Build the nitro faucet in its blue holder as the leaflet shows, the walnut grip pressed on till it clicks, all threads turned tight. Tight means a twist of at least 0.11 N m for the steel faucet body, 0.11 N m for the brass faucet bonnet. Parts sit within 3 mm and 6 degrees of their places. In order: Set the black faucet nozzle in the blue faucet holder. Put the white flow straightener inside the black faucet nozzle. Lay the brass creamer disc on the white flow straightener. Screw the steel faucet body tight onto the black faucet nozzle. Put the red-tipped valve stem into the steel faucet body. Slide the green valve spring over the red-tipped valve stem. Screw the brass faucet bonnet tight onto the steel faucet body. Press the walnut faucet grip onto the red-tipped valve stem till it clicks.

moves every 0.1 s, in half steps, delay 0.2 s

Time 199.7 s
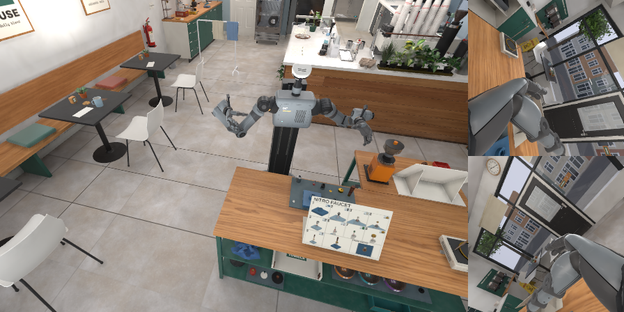C540 R513697563585499447448510415096t517487622i529606623m506607625r482607621e516773641 L691705536429493430436463568096t517513622i529394623m506393625r482393621e725758651

hold
hold
Lr500504501
Lr502523500
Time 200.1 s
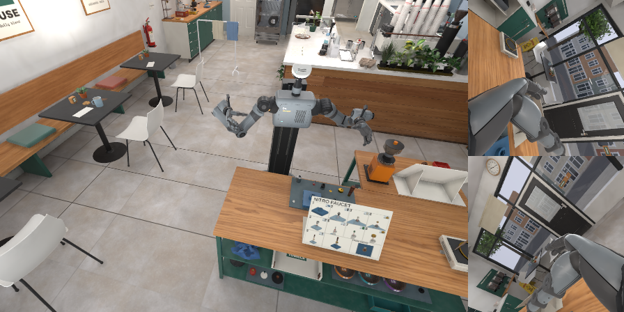C540 R512697563585499447447510416096t517487622i529606623m506607625r482607621e516773641 L691705536429493430436463568096t517513622i529394623m506393625r482393621e725758650

Lr505557482
Lr504558456
Lr502536452
hold
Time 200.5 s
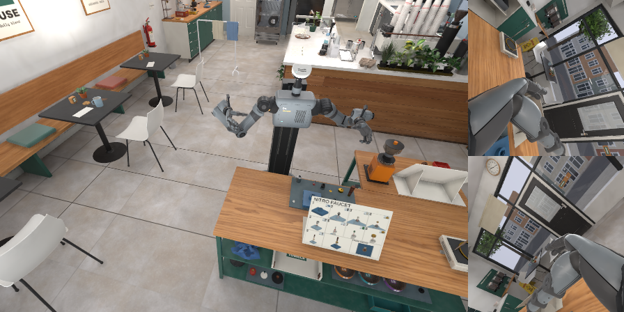C540 R512697563585499447447510416096t517487622i529606623m506607625r482607621e516773641 L691705536429493430436463568096t517513622i529394623m506393625r486439612e725758650

Lr500502489
Lr500500494
Lr500499495
L497502498
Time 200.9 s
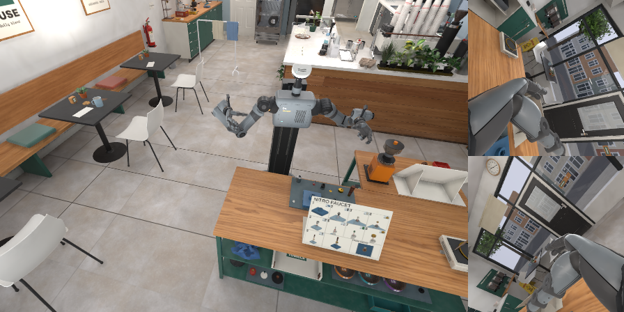C540 R512697563585499447447510416096t517487622i529606623m506607625r482607621e516773641 L691705536429493430436463568096t517513622i529394623m506393625r487461571e725758650

L489504495502504501500r500500499
L480508491503508502500
L471512485504510501500e503504478
L461516482506512502500e503508468
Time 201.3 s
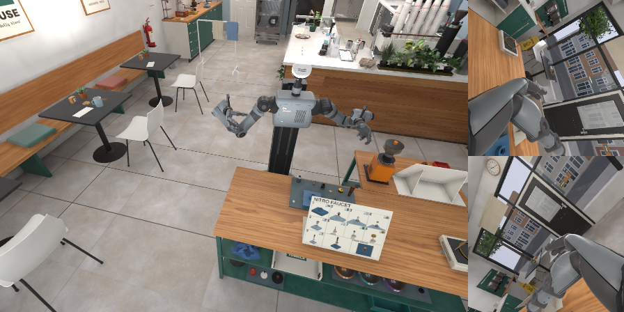C540 R512697563585499447447510416096t517487622i529606623m506607625r482607621e516773641 L689705535428493431438462569096t517513622i529394623m506393625r487460567e725758650

L451520480508516503500e505506465
L442524479509518501500e507502459
L430528478512522501500e506500453
L422532479513524499500e505498447
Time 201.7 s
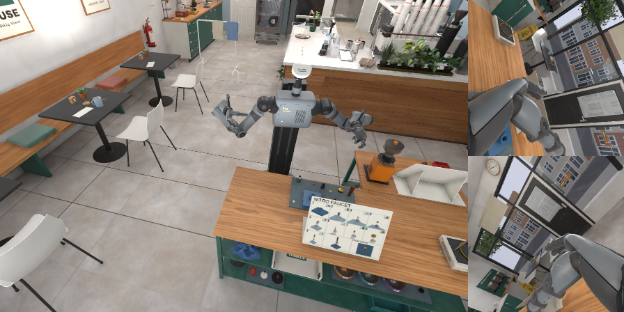C540 R512697563585499447447510416096t517487622i529606623m506607625r482607621e516773641 L680709531421495439446458573096t517513622i529394623m506393625r487460567e726759644

L415536482514526498500e506496443
L407542486516528494500e506492439
L402548490516528491500e504488435
L400554496516528487500e503484433
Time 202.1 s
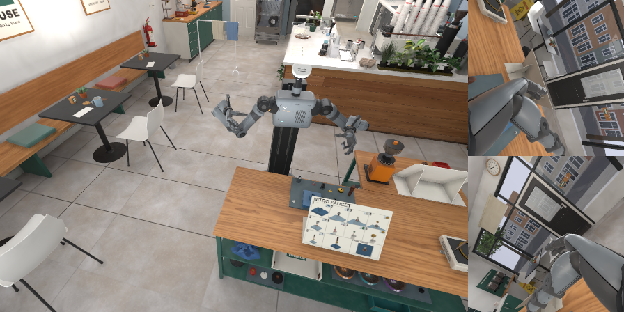C540 R512697563585499447447510416096t517487622i529606623m506607625r482607621e516773641 L661717527411501455460451577096t517513622i529394623m506393625r487460567e727758632

L401560502519530484500
L404566508520530482500
L411574516520528478500
L420580520519528472500e501464432
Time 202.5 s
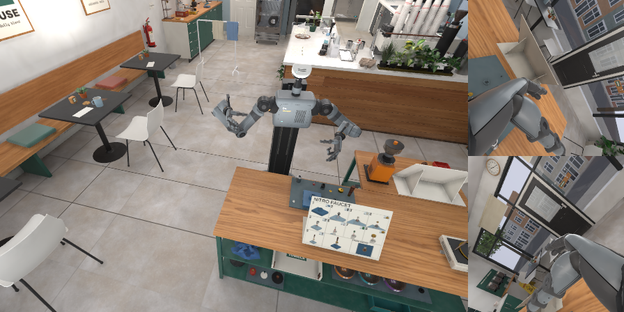C540 R512697563585499447447510416096t517487622i529606623m506607625r482607621e516773641 L639730528404515477473443578096t517513622i529394623m506393625r487460567e728755617

L431582522519526469500e501456432
L442580528514524466500e497454434
L454576531511522464500e493450437
L465572532508520461500e489446439
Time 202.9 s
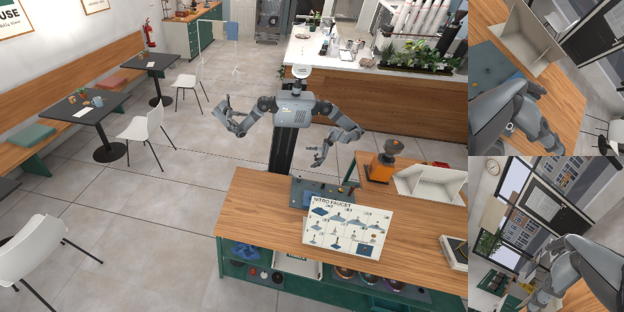C540 R512697563585499447447510416096t517487622i529606623m506607625r482607621e516773641 L622748533407536500476437574096t517513622i529394623m506393625r487460567e728748602

L479566527503518458500e486442439
L494560523500516458500e487438445
L509556516498514457500e486438451
L524552507495510458500e487436459
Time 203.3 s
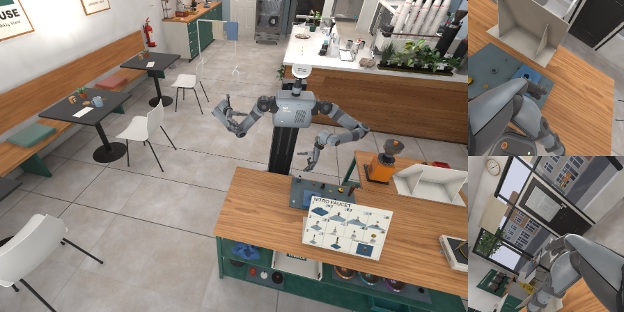C540 R512697563585499447447510416096t517487622i529606623m506607625r482607621e516773641 L616765540423562515469443576096t517513622i529394623m506393625r487460567e726737589

L539546500494506459500e489434468
L549538496494504459500e487440474
L557530488493500461500e488440479
L562524485492498463500e491442484
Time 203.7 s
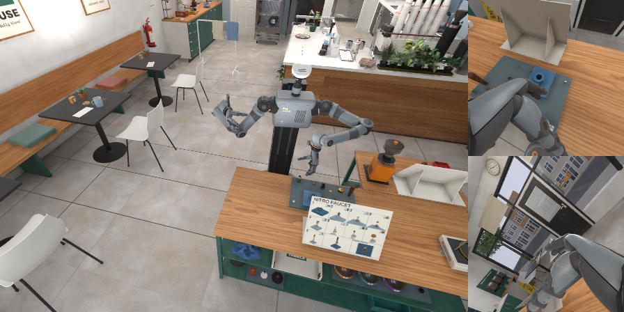C540 R512697563585499447447510416096t517487622i529606623m506607625r482607621e516773641 L623777541447583517458457580096t517513622i529394623m506393625r487460567e723722580

Re500500500 L566518483492496465500e491444489
L567510481491494467500e490450493
Re500500500 L565504480492494470500e494454498
L561500482493494475500e494458501
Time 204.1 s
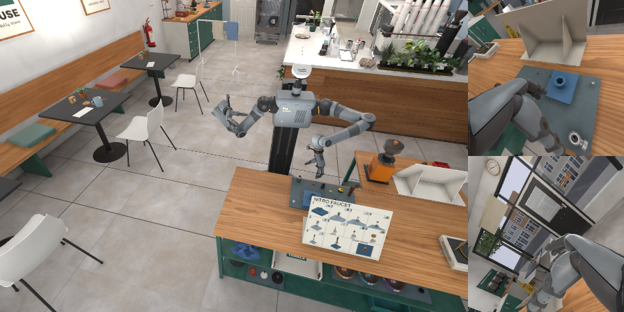C540 R512697563585499447447510416096t517487622i529606623m506607625r482607621e516773641 L637782537472595511447475581096t517513622i529394623m506393625r487460567e721710577

L558496484493494478500e496462502
L552496485494494481500e498470503
L545494488494494484500e499474504
L537494492496494485500e496480502
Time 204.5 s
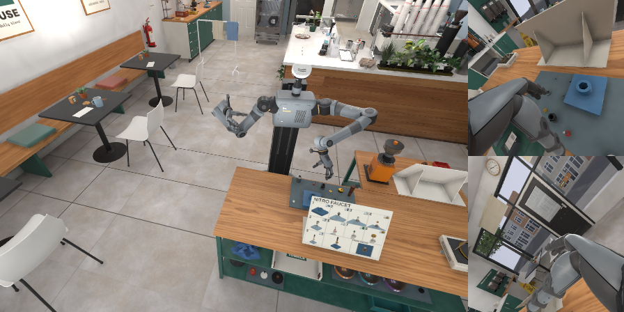C540 R512697563585499447447510416096t517487622i529606623m506607625r482607621e516773641 L651782533489599504440490579096t517513622i529394623m506393625r487460567e720700577

L529494493496496488500e494484501
L519494494497496493500e499488502
L512496496498498496500
hold
